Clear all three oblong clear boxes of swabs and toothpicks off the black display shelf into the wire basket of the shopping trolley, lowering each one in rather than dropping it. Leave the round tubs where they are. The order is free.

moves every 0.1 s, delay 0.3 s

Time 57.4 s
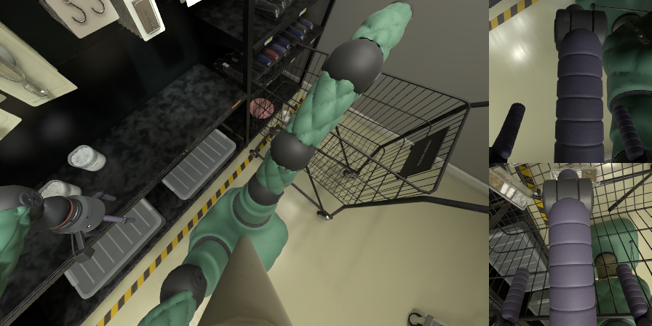C569 R607626388501600504590501457102e551553319 L402626255500600500564500577102e440541180

hold
hold
R500498498
hold
R499498497
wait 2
R500499499
hold
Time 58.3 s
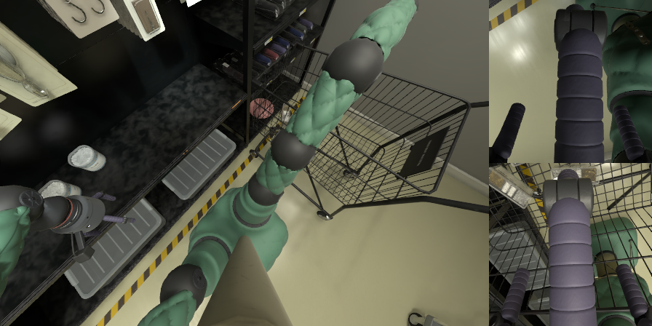C569 R607624388501600503590501457102e551553319 L402626255500600500564500577102e440541180

hold
hold
hold
hold
hold
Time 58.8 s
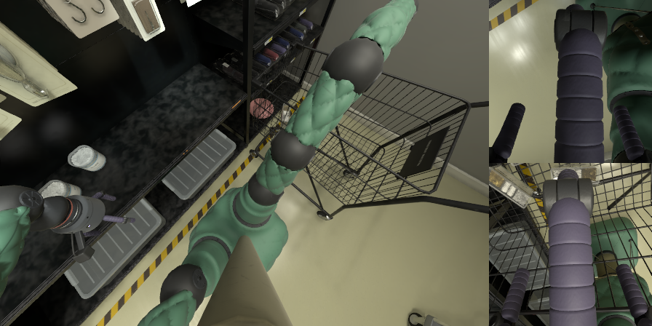C569 R607624388501600503590501457102e551553318 L402626255500600500564500577102e440541180

hold
hold
hold
hold
hold
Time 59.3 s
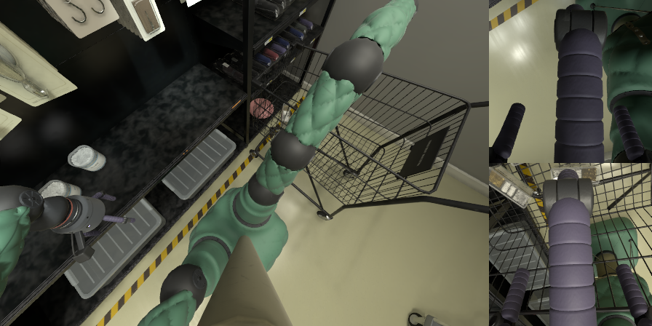C569 R607624388501600503590501457102e551553318 L402626255500600500564500577102e440541180

hold
hold
hold
hold
hold
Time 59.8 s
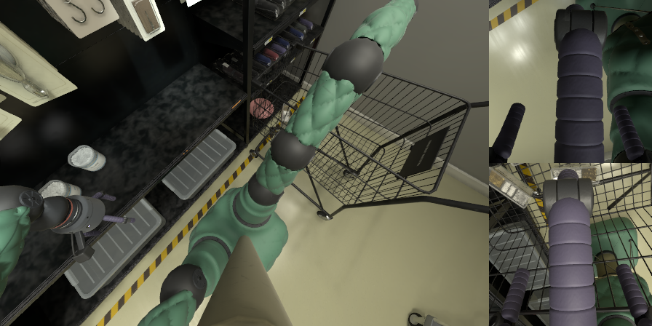C569 R607624388501600503590501457102e551553318 L402626255500600500564500577102e440541180

done
